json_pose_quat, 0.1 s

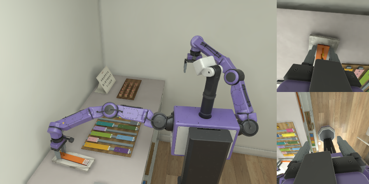R 489 30 1268, 0 0 -100, 0 -100 0, 94. L -9 845 888, 0 0 -100, 97 -23 0, 46. Base. Camera -972 280 1998, 84 7 -54, 9 -100 1
{"right": {"position": [0.489, 0.030, 1.268], "rotation": [0.000, 1.000, 0.000, 0.000], "gripper": 0.094}, "left": {"position": [-0.009, 0.845, 0.888], "rotation": [0.000, -0.785, -0.620, -0.001], "gripper": 0.046}, "base": [0.000, 0.000, 0.000]}

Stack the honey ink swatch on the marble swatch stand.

{"right": {"position": [0.489, 0.029, 1.269]}, "left": {"position": [-0.009, 0.844, 0.907], "gripper": 0.054}}
